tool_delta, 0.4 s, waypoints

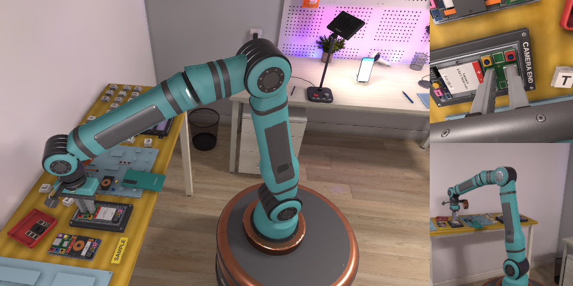R -387 772 554, 0 100 0, -99 0 13, 17. Camera 809, 0 67 74, 100 0 0

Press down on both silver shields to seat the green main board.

R500499520500500500499
